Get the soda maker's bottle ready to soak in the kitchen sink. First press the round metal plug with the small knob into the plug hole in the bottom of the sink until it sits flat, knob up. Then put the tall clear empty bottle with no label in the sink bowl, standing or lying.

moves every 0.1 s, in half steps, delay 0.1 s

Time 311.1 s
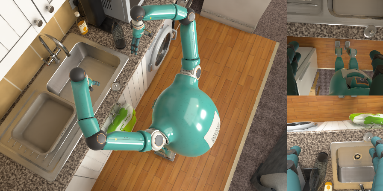C568 R488778444500600500454501411126t500425646i512574647m488574647e552751465 L422787366500600500545500589126t500575645i512426647m488426647e443752299

hold
R499506501e504498493 L499508501e487516502
R496522502e512498481 L499522501499500499500e470550505
R496536502499500499500e513510474 L497540500e458578510
R497546500e512522478 L497550500500500497500e456592509
R500552500e510532490 L500554500e459592508
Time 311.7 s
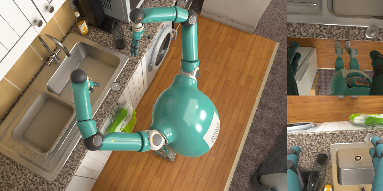C568 R487786445502600500454500411126t500425646i512574647m488574647e555754460 L422795367501600500546500589126t500575645i512426647m488426647e435767300

R503548500e506538500 L500546500e472574507
R503542500e501540501 L500540500e485554505
R501538499e500538500 L503538500e492544500
R501536499e500538500 L503536500e494540500
R501536499e501538501 L501536499e494538500
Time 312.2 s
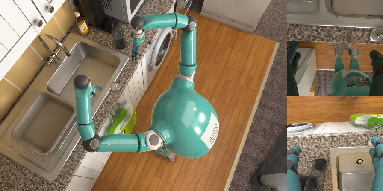C568 R488798445501600500455500411126t500425646i512574647m488574647e556764461 L422807366501600500546500589126t500575645i512426647m488426647e430783301

R501534499501500501500e501536501 L501534499501500501500e496536499
R503524500e499534499 L501522499e499532501
hold
L501500501
hold
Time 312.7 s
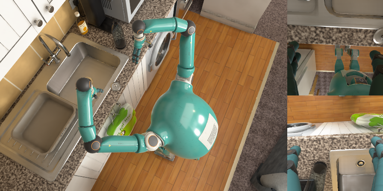C568 R488803444500600500455500411126t500425646i512574647m488574647e556771460 L422812366500600501546499589126t500575645i512426647m488426647e430789301

hold
hold
L505508510500502503500t500496500i500504500m500504500
R500500500 L512514522503504506500t500488500i500512500m500512500
L520518535506508508500t500488500i500512500m500512500
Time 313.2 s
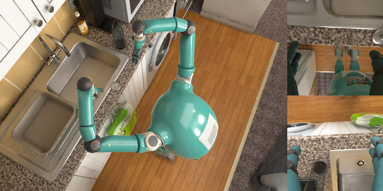C568 R488803445501600500454500411126t500425646i512574647m488574647e556771461 L423813369498600501547500588123t500571646i512431647m488431647e429789302

L524524544507510510500t500490500i500511500m500511500
L529530554509512511500t500493500i500511500m500511500
L533534561510514512500t500494500i500511500m500511500
L535536562510516515500t500494500i500511500m500511500
L535536562510516515500t500494500i500511500m500511500e500500530
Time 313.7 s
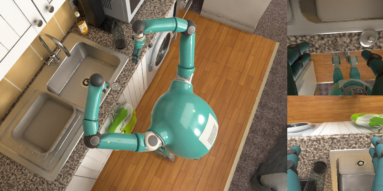C568 R488803445501600500455500411126t500425646i512574647m488574647e556771461 L431821384487599510558499582092t500557646i512448647m488448647e428790309

L533534564512514514500t500493500i500511500m500511500e501498534
L532534563512514514500t500492500i500511500m500511500
L533536561510514512500t500492500i500511500m500511500
L533534558510514512500t500491500i500512500m500512500
L529528551509514511500t500491500i500505500m500505500
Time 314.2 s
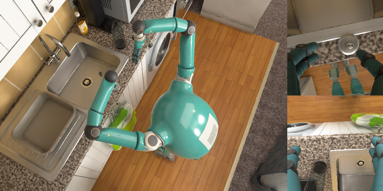C568 R488803445501600500455500411126t500425646i512574647m488574647e556771460 L440831401477595522568500573066t500547646i512464647m488464647e428791320

L523524543507510510500t500491500i500505500m500505500
L517518532507508507500t500490500i500504500m500504500
L512512522504506504500t500500499i500502499m500502499
L506506511t500491498i500509498m500509498
L500502503501500501500t500496500i500501500m500501500
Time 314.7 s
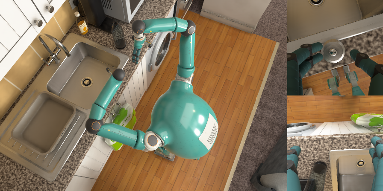C568 R488803445501600500455500411126t500425646i512574647m488574647e556771460 L444835409473592528573501568050t500537645i512470646m488470646e429792326

Lt500495500
Lt500497500i500501500m500501500
L501502499t500496500i500502500m500502500
L500514497t500495500i500503500m500503500
L498528496t500499500i500500501m500500501
